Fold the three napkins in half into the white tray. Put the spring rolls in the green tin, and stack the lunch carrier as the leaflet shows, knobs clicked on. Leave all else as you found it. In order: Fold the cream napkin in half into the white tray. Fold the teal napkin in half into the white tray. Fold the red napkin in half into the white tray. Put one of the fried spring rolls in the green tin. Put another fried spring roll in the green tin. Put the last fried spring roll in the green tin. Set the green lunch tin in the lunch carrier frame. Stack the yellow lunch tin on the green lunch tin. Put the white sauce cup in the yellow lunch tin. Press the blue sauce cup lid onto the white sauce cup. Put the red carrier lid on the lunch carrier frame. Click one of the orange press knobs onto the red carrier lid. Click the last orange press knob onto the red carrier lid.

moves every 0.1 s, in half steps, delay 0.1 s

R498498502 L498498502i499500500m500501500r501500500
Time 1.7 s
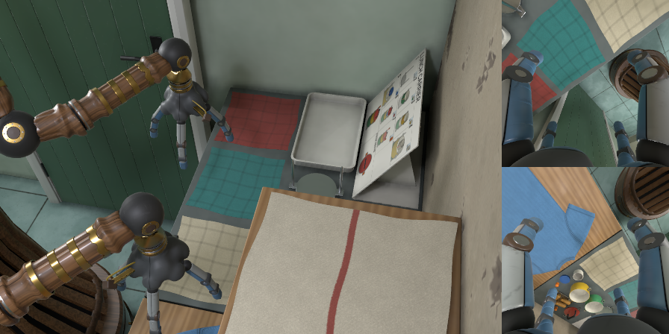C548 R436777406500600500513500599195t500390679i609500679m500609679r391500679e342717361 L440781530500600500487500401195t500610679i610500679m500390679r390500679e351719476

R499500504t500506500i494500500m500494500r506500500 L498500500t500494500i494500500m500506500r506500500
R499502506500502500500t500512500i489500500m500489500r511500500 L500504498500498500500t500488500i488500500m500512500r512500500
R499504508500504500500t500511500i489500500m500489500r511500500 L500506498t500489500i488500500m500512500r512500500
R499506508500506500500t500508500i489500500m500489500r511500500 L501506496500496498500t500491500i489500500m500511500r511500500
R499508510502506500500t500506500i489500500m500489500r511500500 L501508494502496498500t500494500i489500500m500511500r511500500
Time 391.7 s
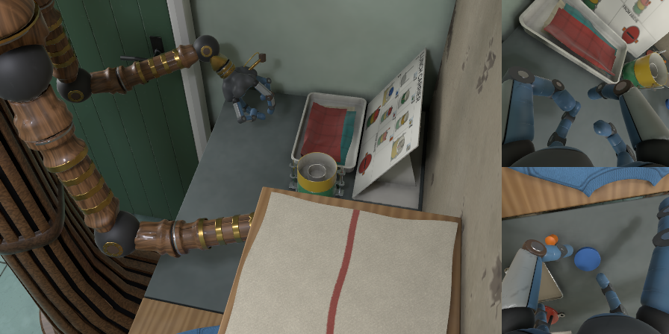C548 R509827434500600500465500594072t500455678i646500657m500546679r354500657e404767438 L494813582562574473564433463027t500520671i534500632m500473679r466500632e349772580

R496496503500536500500
R496496503500534500500e502500498 Lt500500501
R496496503500532500500 Lt500501502
R498498500500530500500 Lt500501501
R498498502500528500500 Lt500500499
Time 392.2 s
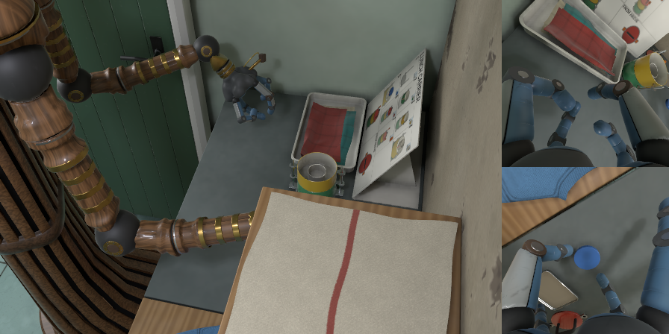C548 R508826435500600500497500600072t500455678i646500657m500546679r354500657e404767439 L494813582562574473564433463027t500520672i534500632m500473679r466500632e349772580

R498498500500526500500 Lt500500499
R498498500500526500500
R496500501500526500500 Lt500499499
R496500501500526500500 Lt500499500
R498500500500524500500 Lt500500501
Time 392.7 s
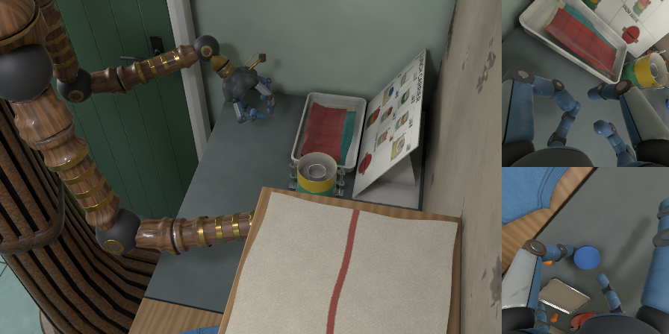C548 R508826435500600500524500597072t500455678i646500657m500546679r354500657e405767440 L494813582562574473564433463026t500519671i534500632m500473679r466500632e349772580

R498500502500524500500 Lt500501502
R498500502500522498500 Lt500501501
R498500502500522498500 Lt500500499
R498500500500520500500 Lt500501500
R498500500500520500500 Lt500500499
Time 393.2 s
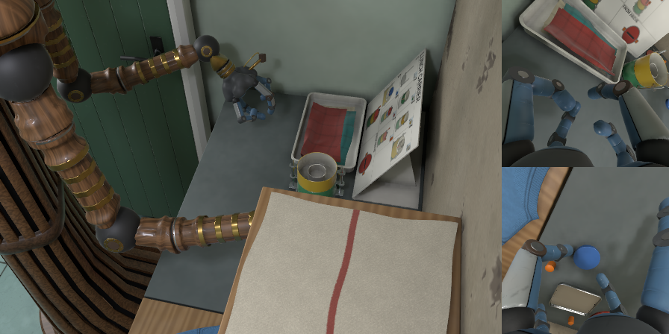C548 R508827435500600500545499589072t500455678i646500657m500546679r354500657e404768441 L494813582562574473564433463027t500520672i534500632m500473679r466500632e349772580

R498500500500518500500 Lt500499499
R496500501500516500500
R498498500500512500500 Lt500500501
Lt500501502
Lt500501501
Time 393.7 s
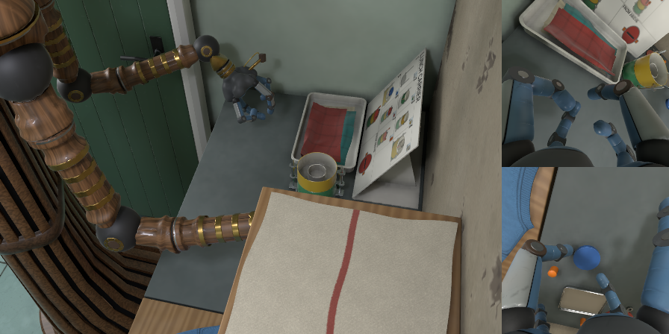C548 R508827435500600500557500582072t500455678i646500657m500546679r354500657e404768442 L494813582562574473564433463027t500519672i534500632m500473679r466500632e349772580

hold
Lt500501500
R496506503 Lt500500499
R495516507
R495518507 Lt500499499
R496516503
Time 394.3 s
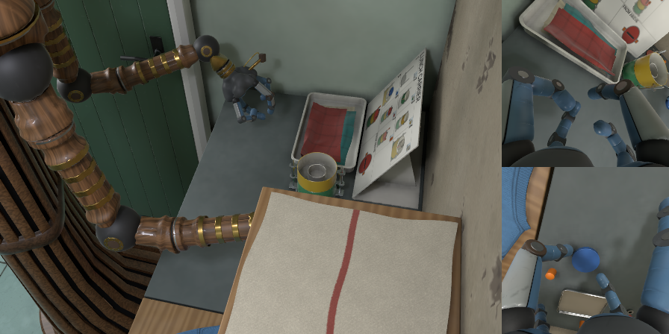C548 R508830435500600501557500582072t500455678i646500657m500546679r354500657e404768442 L494813582562574473564433463027t500520671i534500632m500473679r466500632e349772580

R498512500 Lt500501501
R498508500 Lt500500501
Lt500499499
Lt500500499
R498502500498500500500 Lt500500499
